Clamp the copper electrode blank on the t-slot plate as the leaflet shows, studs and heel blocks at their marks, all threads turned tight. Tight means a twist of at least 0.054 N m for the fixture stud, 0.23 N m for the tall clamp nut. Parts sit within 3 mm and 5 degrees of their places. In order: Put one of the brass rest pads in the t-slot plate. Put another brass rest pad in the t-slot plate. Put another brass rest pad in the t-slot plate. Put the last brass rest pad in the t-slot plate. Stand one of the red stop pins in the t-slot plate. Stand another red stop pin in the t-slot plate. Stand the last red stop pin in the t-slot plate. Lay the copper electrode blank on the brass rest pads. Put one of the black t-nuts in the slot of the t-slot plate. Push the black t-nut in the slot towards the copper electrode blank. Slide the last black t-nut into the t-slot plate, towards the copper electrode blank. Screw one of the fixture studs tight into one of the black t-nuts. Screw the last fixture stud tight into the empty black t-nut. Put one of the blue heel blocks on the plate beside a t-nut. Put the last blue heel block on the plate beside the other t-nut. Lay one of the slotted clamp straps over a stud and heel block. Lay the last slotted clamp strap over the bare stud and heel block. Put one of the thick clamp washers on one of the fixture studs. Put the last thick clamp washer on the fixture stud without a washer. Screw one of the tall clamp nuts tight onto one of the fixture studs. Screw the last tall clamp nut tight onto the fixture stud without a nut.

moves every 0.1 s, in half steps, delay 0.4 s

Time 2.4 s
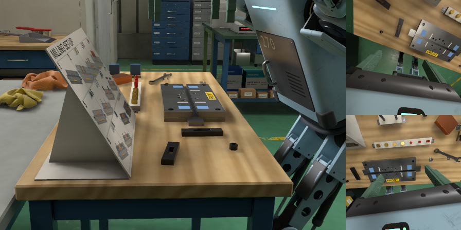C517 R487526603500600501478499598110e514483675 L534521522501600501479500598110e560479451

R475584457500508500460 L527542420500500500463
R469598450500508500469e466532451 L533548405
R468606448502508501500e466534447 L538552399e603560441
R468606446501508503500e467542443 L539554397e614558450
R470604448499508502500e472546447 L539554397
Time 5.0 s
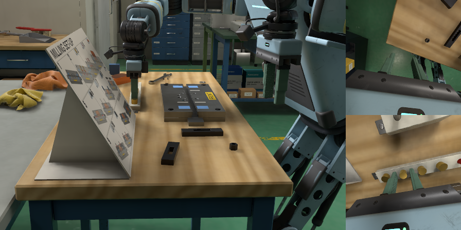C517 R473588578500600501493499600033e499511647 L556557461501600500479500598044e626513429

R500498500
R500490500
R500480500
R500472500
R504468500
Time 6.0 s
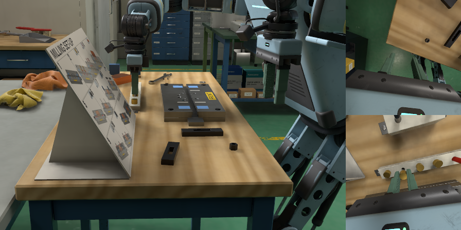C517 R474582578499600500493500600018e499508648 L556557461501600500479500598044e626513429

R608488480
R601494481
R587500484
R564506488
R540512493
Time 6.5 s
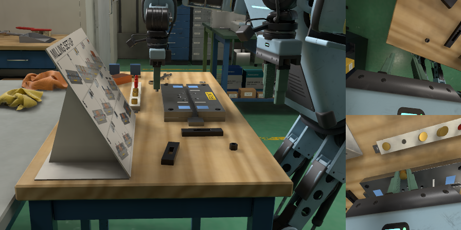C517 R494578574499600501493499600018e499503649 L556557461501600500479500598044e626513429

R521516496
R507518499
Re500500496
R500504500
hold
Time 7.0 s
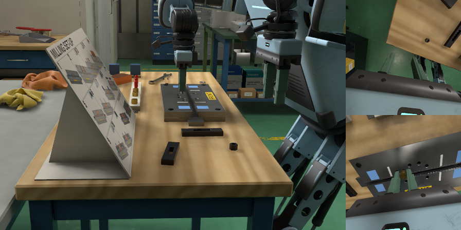C517 R512578571500600501493499600018e499503645 L556557461501600500479500598044e626513429

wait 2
R500502500
R502504501
R504508502498500499500
R502510501
R500510500
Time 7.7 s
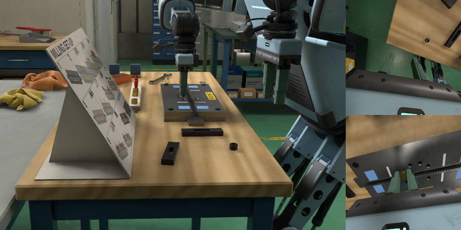C517 R513581571500600501493499600018e498503644 L556557461501600500479500598044e626513429

R500510500
R500510500
R500510500
R500508500500500500512
hold
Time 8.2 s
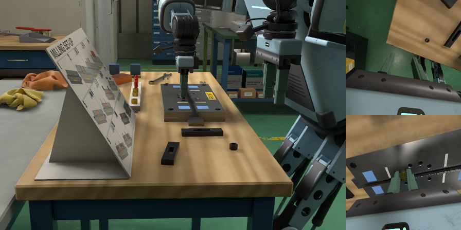C517 R513583571500600500493500600018e498505644 L556557461501600500479500598044e626513429

R500502500
hold
hold
hold
E494500
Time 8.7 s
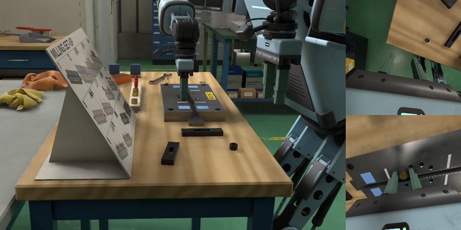C517 R513585571500600500493500600030e498506644 L556557461501600500479500598044e626513429

E474501
E445502
E421502
E415502
E433502
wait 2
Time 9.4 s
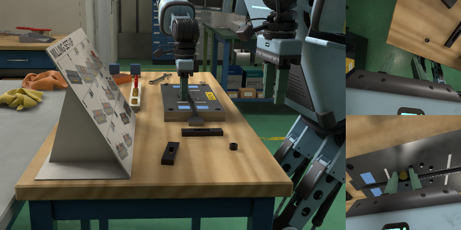C517 R513585571500600500493500600030e498506644 L556557461501600500479500598044e626513429

hold
hold
hold
hold
hold
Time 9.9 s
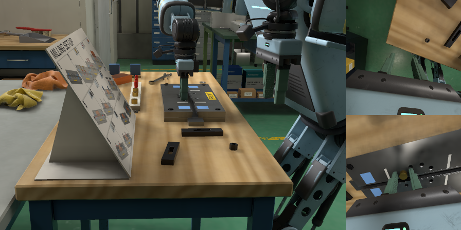C517 R513585571500600500493500600030e498506644 L556557461501600500479500598044e626513429

R500488500
R500476500
R494470498
R486472498500500500503
R462478497
R436484494
R408490488e500496496
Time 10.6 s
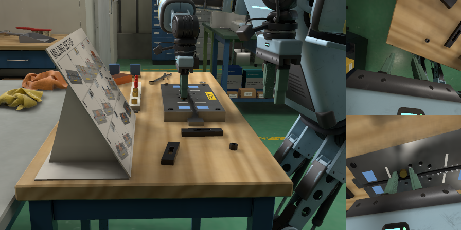C517 R513582571500600500493500600030e498505644 L556557461501600500479500598044e626513429

R390496487
R386500487
R398508490
R422512492
R446516493
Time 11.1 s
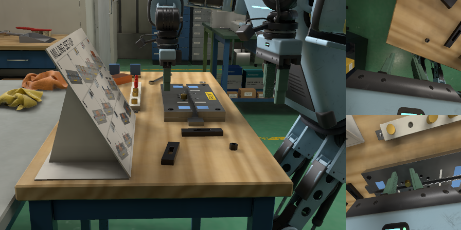C517 R496577569500600500493500600033e499503645 L556557461501600500479500598044e626513429

R470520497
R488520498
R498512500
hold
hold
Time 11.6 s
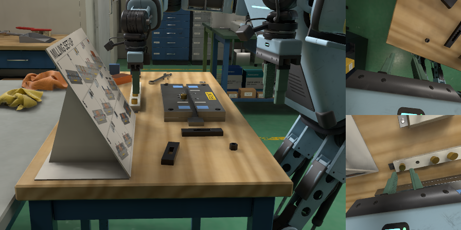C517 R475580566501600500493500600033e498507639 L556557461501600500479500598044e626513429

R500506498
R500514498
R500524498
R500528500
R500526500
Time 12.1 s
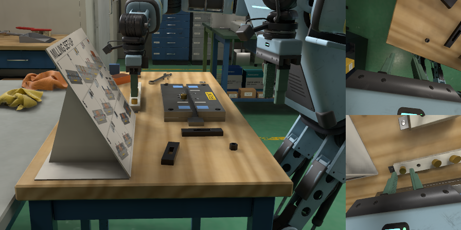C517 R474582566501600500493500600033e498509638 L556557461501600500479500598044e626513429

R500516500
R500508500
R500502500500500502467
hold
hold
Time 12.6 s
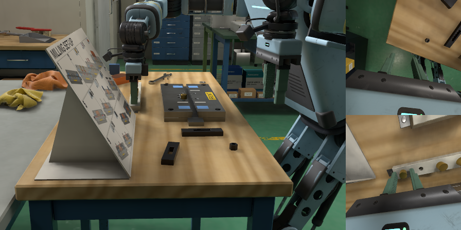C517 R474588566501600500493500600033e497512637 L556557461501600500479500598044e626513429

hold
R500498500
R500490500
R500480500e500482500
R502472500
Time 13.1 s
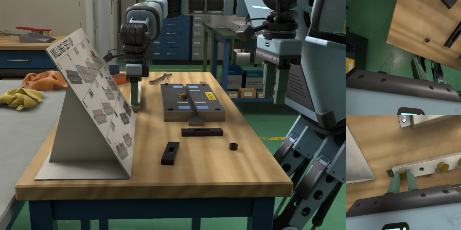C517 R474589566500600500493500600018e497513637 L556557461501600500479500598044e626513429

R506468502
R518470512
R537474521
R561480537500500498500
R581480548
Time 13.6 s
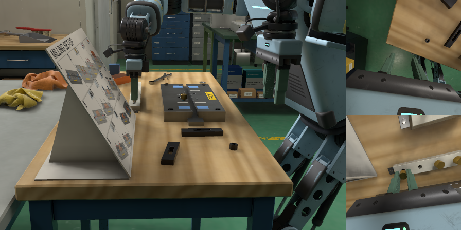C517 R474585566500600500493500600018e497510637 L556557461501600500479500598044e626513429

R595484556
R601488560e518480566
R595496556e517482558
R581502548
R561508537
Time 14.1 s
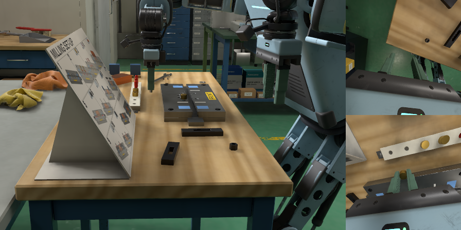C517 R489578575499600500493500600018e499505648 L556557461501600500479500598044e626513429

R541512525
R520516514
R508518504
R502512500
hold
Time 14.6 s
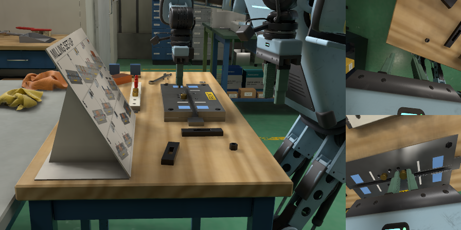C517 R509577588499600500493500600018e503502662 L556557461501600500479500598044e626513429

hold
R500500500
R500504498
R500508498
R500510498
R500510500
R500510500
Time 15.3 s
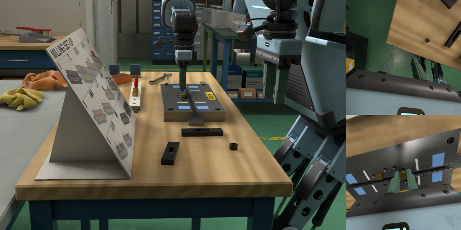C517 R512581589500600500493500600018e503504663 L556557461501600500479500598044e626513429

R500510500
R500510500
R502510500500500500512
hold
R500502500
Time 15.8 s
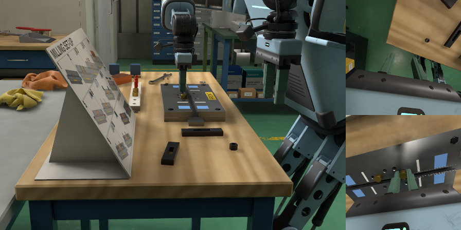C517 R512583589500600500493500600018e503505663 L556557461501600500479500598044e626513429

hold
hold
hold
R500490500
R500480500
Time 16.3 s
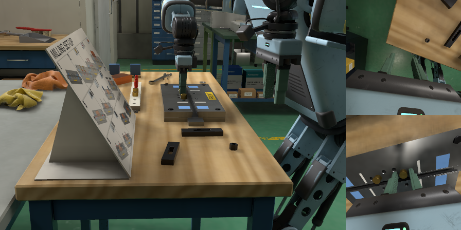C517 R512585589500600500493500600030e503506662 L556557461501600500479500598044e626513429

R498472500
R492472502500502500503
R476476509500506500500e506484514
R456482515500510498500e508486518
R431488524500512498500e513492528
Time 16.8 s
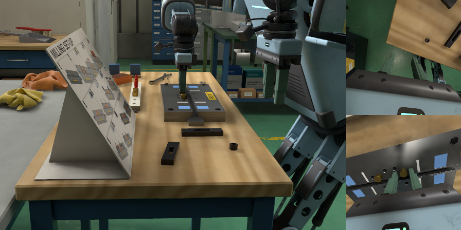C517 R512582589500600500493500600030e503505663 L556557461501600500479500598044e626513429

R411492530500514500500
R399498534500516500500
R397506534500516500500
R403506532500516502500
R419510528500514502500
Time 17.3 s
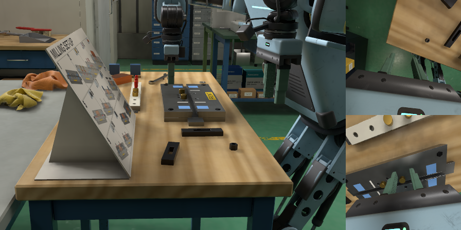C517 R503577592500600500499500600033e505502667 L557557461501600500479500598044e626513429

R440512519500512502500
R462516513500510502500
R480518506e496502494
R494516502
R500508498
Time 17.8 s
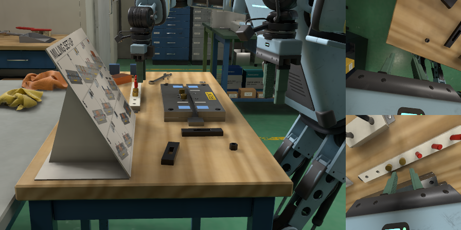C517 R475579601500600499515500599033e506505670 L556557461501600500479500598044e626512429

R500502498500500500500
hold
hold
hold
R500510500
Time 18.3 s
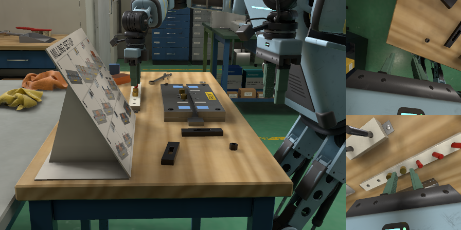C517 R471582602500600499518501598033e505506669 L556557461501600500479500598044e626513429

R500522498
R500528498
R500526500
R500516502
R500504500500500500467
hold
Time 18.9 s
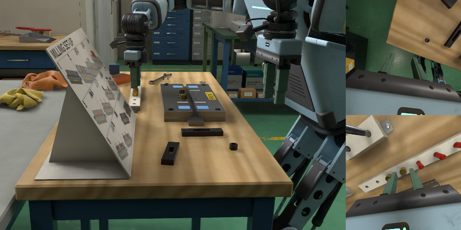C517 R471585602500600500518500598033e505507668 L556557461501600500479500598044e626513429

hold
hold
hold
R500490500
R500480500
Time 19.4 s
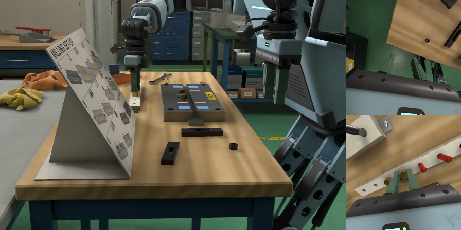C517 R471588602500600500518500598022e505509668 L556557461501600500479500598044e626513429

R502472500
R506468498
R520472496
R538478491
R564480484
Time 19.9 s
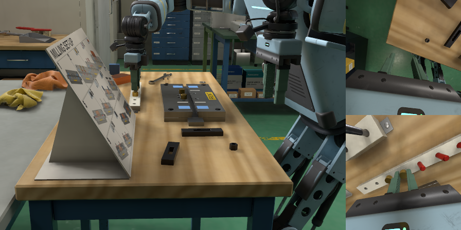C517 R471585602500600500518500598018e505508668 L556557461501600500479500598044e626513429

R585480478e506480508
R603478474e504476502
R611478471e500482494
R609484473e498486490
R603492476e494490480 Le498498500
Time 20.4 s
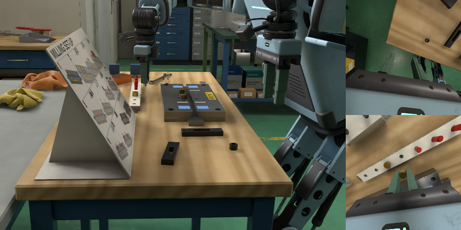C517 R482579599500600500518500598018e506505670 L556557461501600500479500598044e626513429

R589502478
R578518482
R556514485
R542520489
R522520495
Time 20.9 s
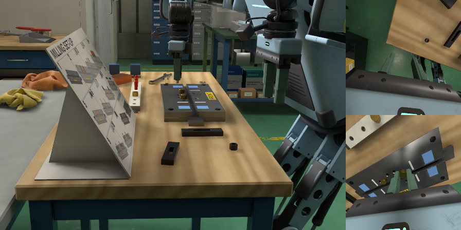C517 R508574593499600499518501598018e506499668 L556556461500600500479500598044e626512429

R508518498
R502512500
hold
hold
hold
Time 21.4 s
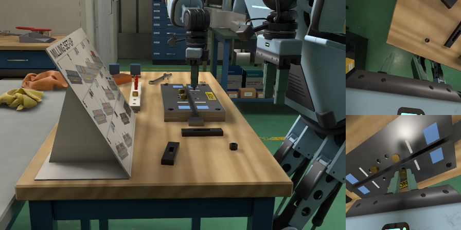C517 R522579590500600500518500598018e503503662 L556557461501600500479500598044e626513429

R498502500
R498504500
R498508500
R498510500500502500500
R500512500
R500512500
R500510500e498496496
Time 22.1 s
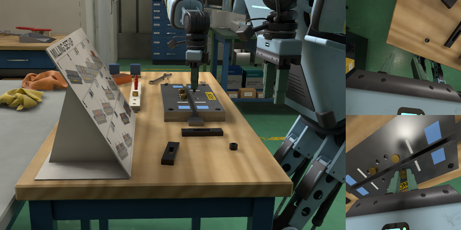C517 R522581590500600500518500598018e503504662 L556557461501600500479500598044e626513429

R500508500e498498496
R500506500500500500512
hold
hold
hold
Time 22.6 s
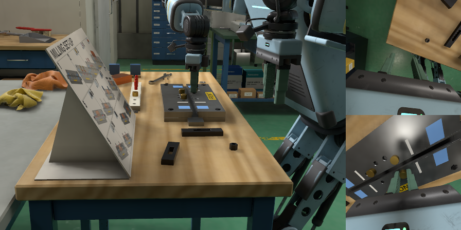C517 R522584590500600500519500598018e502505661 L556557461501600500479500598044e626513429

hold
hold
R500490500
R498478500
R494472500
R488472500500500500503
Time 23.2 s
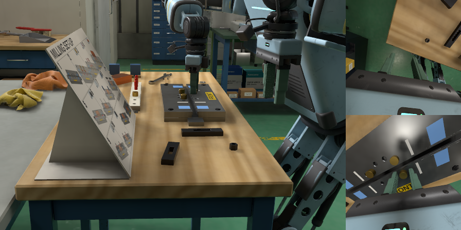C517 R522585590500600500519500598030e502506661 L556557461501600500479500598044e626514429

R466476501
R440482501
R414488502e506492508
R394492503e504492506
R382498503
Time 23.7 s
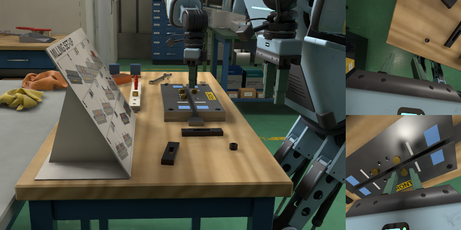C517 R521579590500600500519500598033e503503663 L556557461501600500479500598044e626514429

R378504503
R388508503
R400510502
R426514500
R450516499e491508478
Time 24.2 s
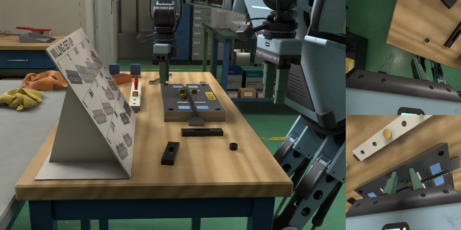C517 R494577590501600500519500598033e504501665 L556557461501600500479500598044e626513429

R474520501e496504488
R492518500
R500512500500500502500
hold
hold
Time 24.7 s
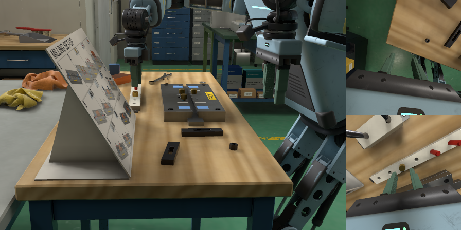C517 R472580590501600500519500598033e502505660 L556557461501600500479500598044e626513429

hold
R500512498
R500524498
R500530498502498500500
R500526498
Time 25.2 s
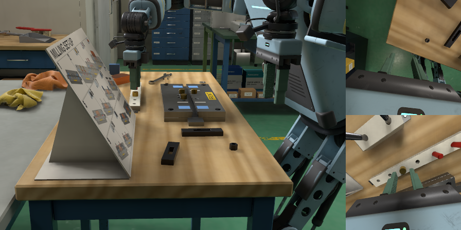C517 R472582590500600500519500598033e502506659 L556557461501600500479500598044e626513429

R500514498500500500500
R500504500500500500467
hold
hold
hold
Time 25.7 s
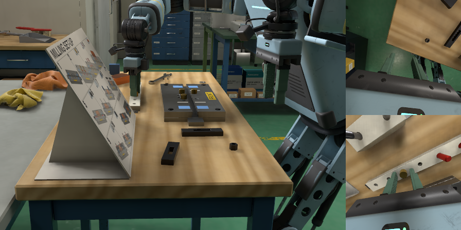C517 R472588590500600500518500598033e501509658 L556557461501600500479500598044e626513429

hold
R500490500
R500480500
R502470500
R506468498
R522472491
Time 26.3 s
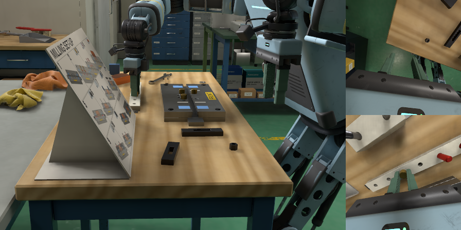C517 R472588590500600501518499598018e501509657 L556557461501600500479500598044e626513429

R542478485
R565478474
R587478466e500478492
R605480461e498476484
R611480459e495480476
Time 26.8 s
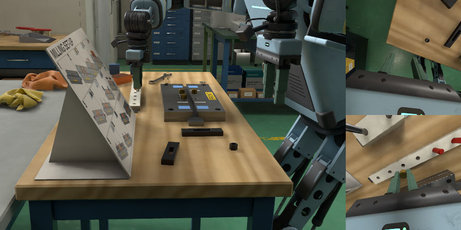C517 R476581589500600501518499598018e501506659 L556557461501600500479500598044e626513429

R607484461e493486466
R597490464e493486460
R587504470e491498460
R573512472e491504458
R560520479e491510464
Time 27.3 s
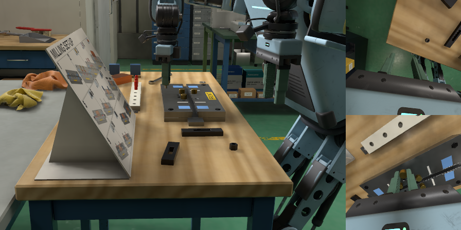C517 R502575579499600501518500598018e501501655 L556557461501600500479500598044e626513429

R542518485e495508470
R524522493e496514484
R508520498e498510490
R500512500
hold
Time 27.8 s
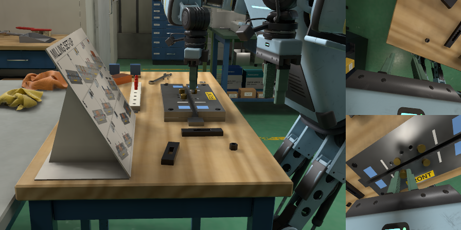C517 R522577573500600501518499598018e499500644 L556557461501600500479500598044e626513429

hold
R500500500
R500504500498502500500
R500508500
R500510500
R500510500
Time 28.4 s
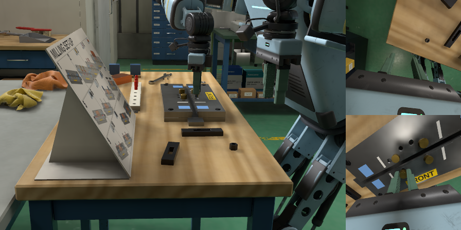C517 R524581572500600501518499598018e498502641 L556557461501600500479500598044e626513429

R500510500
R500510500
R500510500
R498510500500500500512
hold
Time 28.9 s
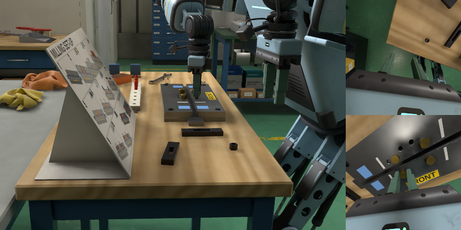C517 R524582572500600500519500598018e498503641 L556557461501600500479500598044e626513429

hold
hold
hold
hold
R500488500
